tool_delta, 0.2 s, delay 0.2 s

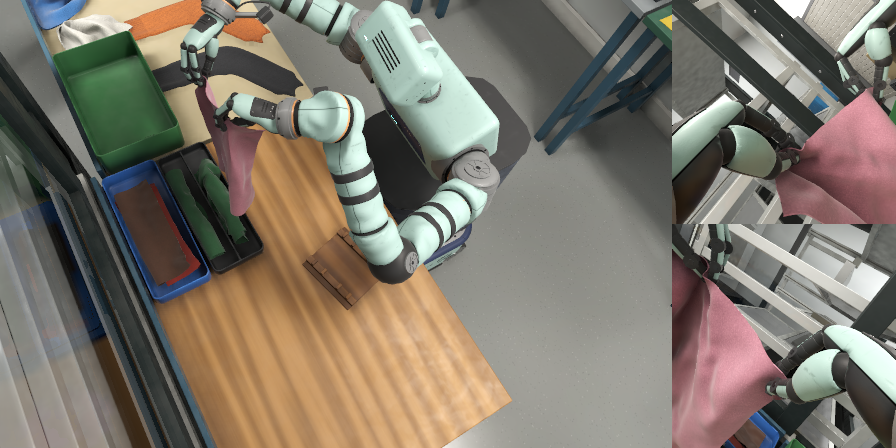R -188 789 636, -7 87 -49, -66 -40 -63, 0, tips 13 33 105, 18 42 105, 4 42 106. L -124 745 511, -58 81 8, 80 59 -13, 0, tips 14 -38 103, 20 -44 105, 4 -41 104. Base. Camera 1938, 8 91 40, 100 -8 0

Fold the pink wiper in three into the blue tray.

R480527500490481499500t503525489i498485492m500491496 L488489529499489485500t501485493i496512494m500504498
